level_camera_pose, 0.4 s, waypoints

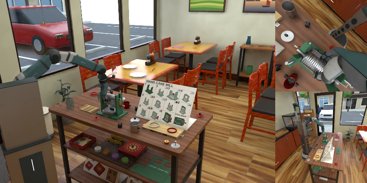R -226 731 1790, 42 74 53, -42 67 -61, 38, tips 15 22 124, 24 75 126, 6 75 125. Base. Camera 878, -1 36 93, 100 2 0
R444683698542574553458567439038t500500500i500500500m500500500 B500500500

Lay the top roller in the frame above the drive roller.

R443682697542574553458567439038t500498500i500502500m500502500
